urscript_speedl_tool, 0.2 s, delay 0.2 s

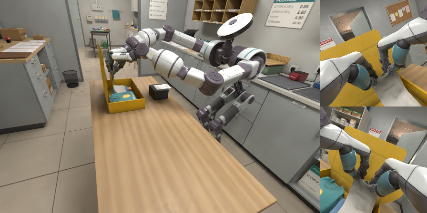R -314 338 1044, -24 89 -38, -74 -42 -53, 0, tips 20 50 154, 31 65 156, 5 63 155. L -287 337 978, -44 90 9, 89 42 18, 0, tips 20 -52 153, 31 -66 155, 7 -65 154. Base. Camera 525, 4 52 86, 100 -7 0

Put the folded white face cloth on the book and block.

speedl(in_tool([-0.001, -0.005, 0.000, 0.00, 0.00, 0.00]), a=5) # right
rq_move(255) # right
set_thumb([0.000, 0.000, 0.000]) # right
set_index([0.000, 0.000, 0.000]) # right
set_middle([0.000, 0.000, 0.000]) # right
speedl(in_tool([-0.003, 0.001, -0.001, 0.00, 0.00, 0.00]), a=5) # left
rq_move(255) # left
set_thumb([0.000, 0.000, 0.000]) # left
set_index([0.000, 0.000, 0.000]) # left
set_middle([0.000, 0.000, 0.000]) # left
set_base([0.000, 0.000, 0.00])
